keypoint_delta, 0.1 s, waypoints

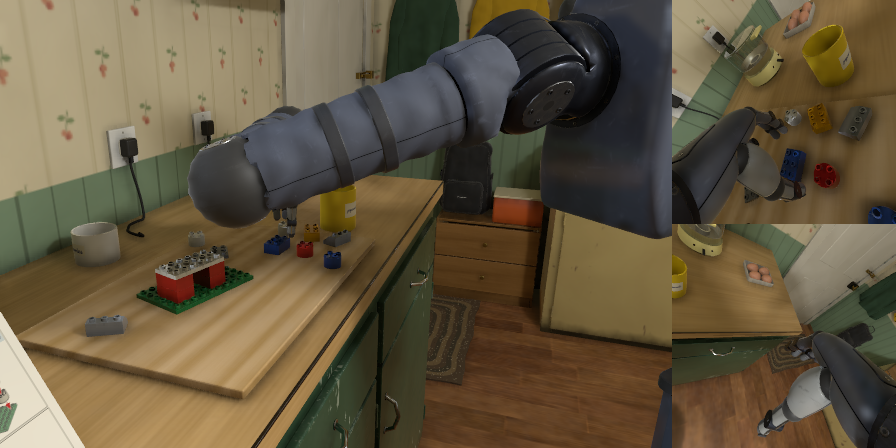R 388 137 1176, 0 100 0, -49 0 87, 96, tips 15 -12 123, 21 106 124, 4 106 125, -13 107 122, -28 104 102. L -93 316 982, -1 100 6, 29 6 -96, 72, tips 15 -3 125, 23 -91 125, 6 -90 125, -10 -40 66, -21 -39 60. Base. Camera 390, 0 31 95, 100 0 0

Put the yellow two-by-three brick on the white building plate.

R501500500499500500499501500 L534508562487495480518505496t500500500i500500500m500500500r500500500l500500499 B500500500
